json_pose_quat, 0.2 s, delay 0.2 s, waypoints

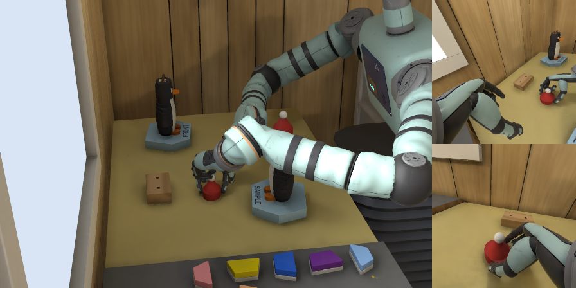R 555 93 16, 7 62 -78, 99 -12 0, 26, tips 12 13 104, 13 66 105, 6 36 56. L 560 274 152, -17 -47 -87, -94 33 0, 40, tips 13 -3 105, 13 -75 105, 5 -37 62. Base. Camera 625 1406 805, -6 -89 -45, -100 8 -2
{"right": {"position": [0.555, 0.093, 0.016], "rotation": [0.221, -0.705, -0.627, -0.246], "gripper": 0.026, "thumb": [0.012, 0.013, 0.104], "index": [0.013, 0.066, 0.105], "middle": [0.006, 0.036, 0.056]}, "left": {"position": [0.560, 0.274, 0.152], "rotation": [0.212, 0.560, -0.786, 0.150], "gripper": 0.040, "thumb": [0.013, -0.003, 0.105], "index": [0.013, -0.075, 0.105], "middle": [0.005, -0.037, 0.062]}, "base": [0.000, 0.000, 0.000]}

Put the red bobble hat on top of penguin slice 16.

{"right": {"position": [0.563, 0.072, 0.066], "gripper": 0.012, "thumb": [0.013, 0.024, 0.102], "index": [0.014, 0.055, 0.103], "middle": [0.006, 0.037, 0.053]}, "left": {"rotation": [0.212, 0.561, -0.787, 0.149], "gripper": 0.039, "index": [0.012, -0.075, 0.105], "middle": [0.005, -0.036, 0.061]}}
